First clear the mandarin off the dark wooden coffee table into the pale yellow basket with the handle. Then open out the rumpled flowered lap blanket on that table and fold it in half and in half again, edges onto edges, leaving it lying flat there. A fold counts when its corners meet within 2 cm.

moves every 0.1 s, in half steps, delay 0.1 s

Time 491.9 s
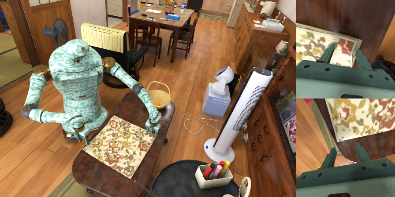C538 R416761445511599495589487457056e337703455 L534780488496600502590504457062e500713548

L500508500
hold
R500500500
hold
L500502500500500500490
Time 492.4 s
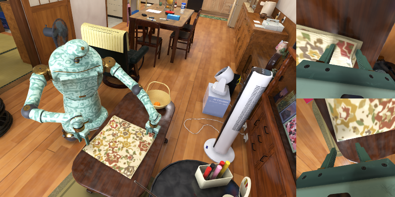C538 R416761445511599494589487457056e337703455 L534783488496600502590504457062e499714547

L500502500500500500490
L500502500500500500490
L500502500499500499490
L499502501499500499490
L500502503500500500490
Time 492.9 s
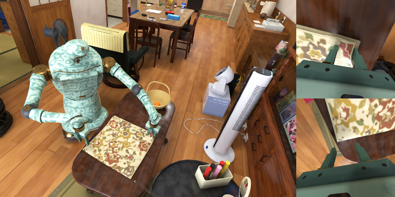C538 R416761445511599495589487457056e337703455 L534783488496600502590504457037e499714547

L501502501500500500490
L501502501500498500490
L501502501499498499490
L503502500500500497490
L501502501501500499490
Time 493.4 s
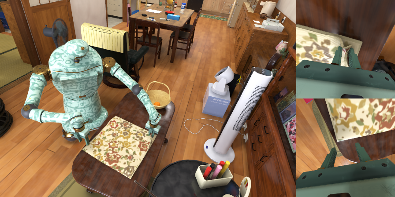C538 R416761445511599494589487457056e337703455 L534783488496600502590505457019e499714547

L500502500500500500491
L500504500499500499493
L499504501499500499493
L500504503500500500495
hold
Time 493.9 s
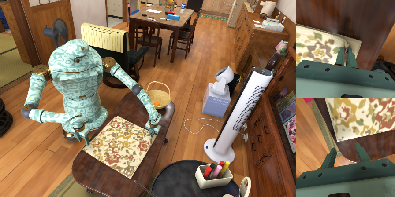C538 R416761445511599494589487457056e337703455 L534783488496600501590504457006e499714547

hold
hold
L500502503501502499500
hold
L500504503
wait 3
L499500504
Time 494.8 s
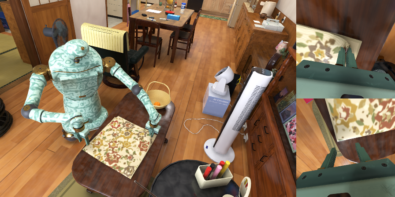C538 R416761445511599494589487457056e337703455 L534783487496600502590504457006e499713547

L496496504
L493494507
L489492508500500500500
L486492511
L483492511
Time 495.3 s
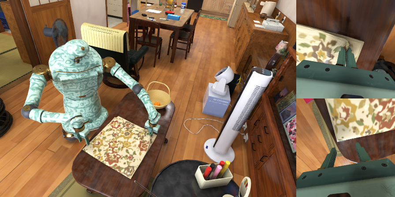C538 R416761445511599495589487457056e337703455 L532781489496600502590504457005e500714550

L486486508
L490482507e513492516
L494482506e511490511
L494486503
L497490503
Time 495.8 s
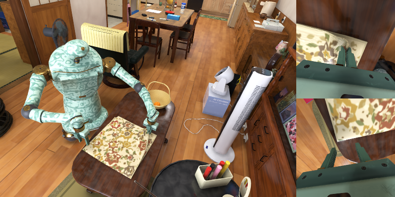C538 R416761445511599495589487457056e337703454 L529778490496600502590504457005e503713555

hold
L500498500
hold
hold
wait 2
L499498501500500500540
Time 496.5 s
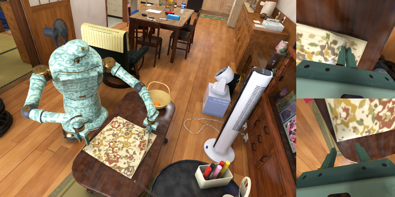C538 R416761445511599495589487457056e337703454 L529777490496600502590504457005e503713555

L499498501500500500540
L501498501500500500540
L500498500500500500531
hold
hold
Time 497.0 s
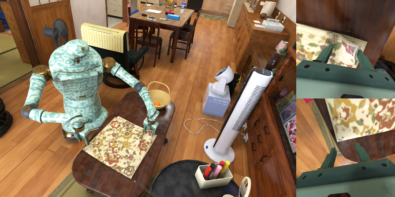C538 R416761445511599495589487457056e337703454 L529777490496600502590505457076e503713555

hold
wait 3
L501486501
L504470499499500499500
L513454493499500496500
L520446489499500496500
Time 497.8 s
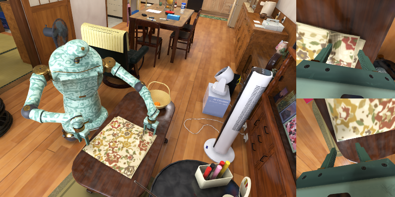C538 R416761445511599495589487457056e337703454 L530773490497600501590504457076e504712556

L524450487499500496500
L524460487497500494500
L516476493
L504490499
hold
